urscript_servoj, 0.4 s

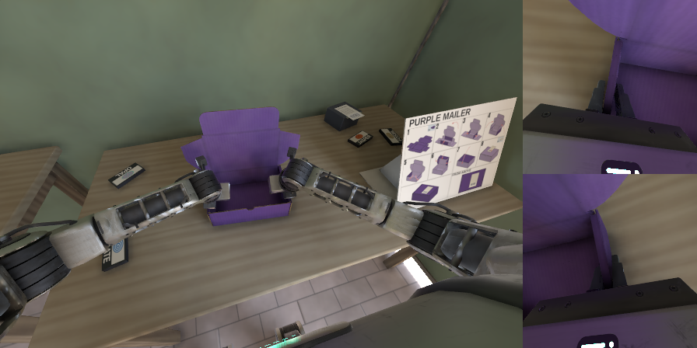R joints 25 34 -48 100 19 -75 53, 482 -192 804, 47 -5 -88, -10 -99 0, 9. L joints 52 17 -82 84 25 -74 64, 509 43 806, 50 4 -86, -13 -98 -12, 19. Torso joints 460. Base. Head -15 49. Camera 113 -20 1331, 64 -17 -75, -26 -97 0
servoj([0.4449, 0.5935, -0.8386, 1.7467, 0.3309, -1.3061, 0.9284]) # right
rq_move(234) # right
servoj([0.9074, 0.2921, -1.4387, 1.4588, 0.4318, -1.2912, 1.1143]) # left
rq_move(210) # left
set_torso([0.460])
set_base([0.000, 0.000, 0.0000])
set_head([-0.2618, 0.8489])

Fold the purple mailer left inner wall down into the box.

servoj([0.4342, 0.6006, -0.8425, 1.7380, 0.3216, -1.2780, 0.9243]) # right
rq_move(255) # right
servoj([0.8865, 0.2816, -1.4487, 1.4047, 0.4150, -1.2529, 1.1158]) # left
rq_move(213) # left
set_torso([0.458])
set_base([0.000, 0.000, -0.0006])
